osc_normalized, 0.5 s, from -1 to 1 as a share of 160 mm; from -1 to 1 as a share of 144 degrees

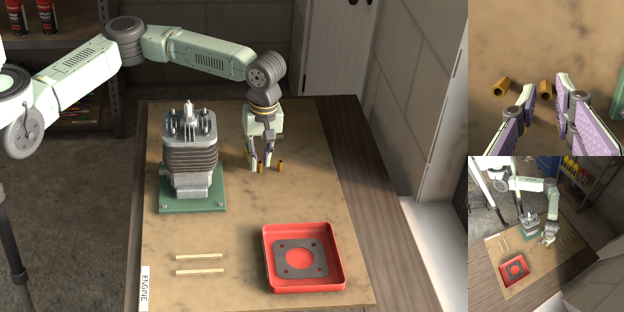R 755 88 49, -1 -1 -100, -100 -9 1, 21. Base. Camera 593 -1036 1005, 7 76 -64, 100 -7 2

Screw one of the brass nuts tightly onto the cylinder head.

[0.000, -0.001, -0.029, 0.000, 0.000, 0.000, 0.99, 0.000, 0.000, 0.000]
